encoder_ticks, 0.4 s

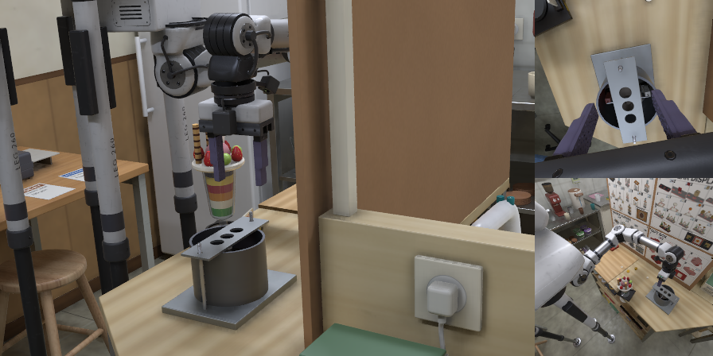R joints 1 101 81 101 77 96 -8, 545 -394 193, 0 0 -100, 100 -9 0, 66. Torso joints 662. Base. Camera 1065 -1463 551, -39 87 -29, 92 39 -6
2055,3203,2973,3193,2922,3146,1960,66,662,0,0,2048

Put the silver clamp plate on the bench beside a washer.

2138,3180,3013,3125,2958,3120,1984,66,662,0,0,2048
